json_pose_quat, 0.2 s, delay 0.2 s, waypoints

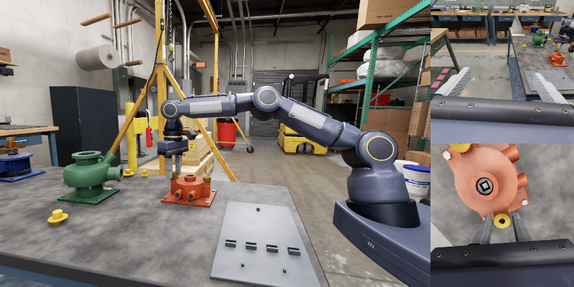R 612 -472 917, 0 1 -100, 74 67 0, 34. L 274 298 1201, 84 -48 -24, -51 -86 -7, 110. Base. Camera 682 234 1145, -30 -94 -17, -95 30 2
{"right": {"position": [0.612, -0.472, 0.917], "rotation": [0.003, -0.407, -0.913, -0.003], "gripper": 0.034}, "left": {"position": [0.274, 0.298, 1.201], "rotation": [0.135, 0.753, -0.231, 0.600], "gripper": 0.110}, "base": [0.000, 0.000, 0.000]}

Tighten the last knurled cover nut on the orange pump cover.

{"right": {"position": [0.612, -0.471, 0.915], "rotation": [0.004, -0.311, -0.950, -0.002], "gripper": 0.018}, "left": {"rotation": [0.135, 0.753, -0.231, 0.601]}, "base": [0.000, 0.000, 0.001]}
